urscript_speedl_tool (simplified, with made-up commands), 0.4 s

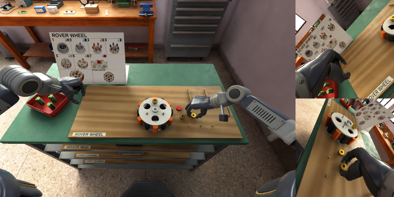R 237 605 362, 0 100 0, -90 0 43, 19, tips 15 30 124, 23 63 125, 7 64 125, -10 40 61, -21 40 54. L -296 465 366, 0 100 0, -26 0 -96, 17, tips 15 -25 124, 15 -69 126, 6 -43 74, -10 -40 66, -21 -39 59. Base. Head 0 52. Camera 638, 0 79 61, 100 0 0

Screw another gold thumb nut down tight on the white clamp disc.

right: speedl(in_tool([0.002, 0.002, -0.131, 0.00, 0.00, -0.02]), a=5)
right: rq_move(244)
right: set_thumb([0.000, 0.000, 0.000])
right: set_index([0.000, 0.000, 0.000])
right: set_middle([0.000, 0.000, 0.000])
right: set_ring([0.000, 0.002, -0.006])
right: set_little([-0.002, 0.000, -0.004])
left: speedl(in_tool([0.000, 0.000, 0.000, 0.00, 0.00, 0.00]), a=5)
left: rq_move(210)
left: set_thumb([0.000, 0.000, 0.000])
left: set_index([0.000, 0.000, 0.000])
left: set_middle([0.000, 0.000, 0.000])
left: set_ring([0.000, 0.000, 0.000])
left: set_little([0.000, 0.000, 0.000])
set_base([0.000, 0.000, 0.000])
set_head([0.00, 0.00])
